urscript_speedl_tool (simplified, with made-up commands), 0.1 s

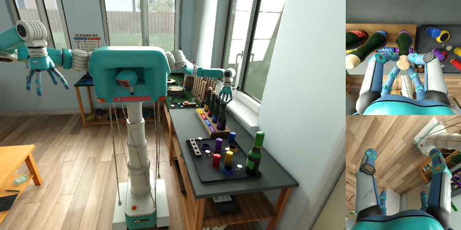R -511 245 744, 0 100 0, 99 0 14, 126, tips 0 -73 123, 72 0 123, 0 72 123, -72 0 123. L 396 520 1301, -1 100 1, 81 1 -59, 25, tips 0 21 121, 20 0 121, 0 -18 121, -18 0 121. Base. Camera 793, 1 44 90, 100 -2 0

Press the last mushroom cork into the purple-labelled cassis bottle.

right: speedl(in_tool([0.000, 0.000, 0.000, 0.00, 0.00, 0.00]), a=5)
right: rq_move(0)
right: set_thumb([0.000, 0.000, 0.000])
right: set_index([0.000, 0.000, 0.000])
right: set_middle([0.000, 0.000, 0.000])
right: set_ring([0.000, 0.000, 0.000])
left: speedl(in_tool([-0.001, -0.001, -0.022, 0.00, 0.00, 0.00]), a=5)
left: rq_move(193)
left: set_thumb([0.000, 0.012, 0.000])
left: set_index([0.013, 0.000, 0.000])
left: set_middle([0.000, -0.012, 0.000])
left: set_ring([-0.012, 0.000, 0.000])
set_base([0.000, 0.000, 0.00])
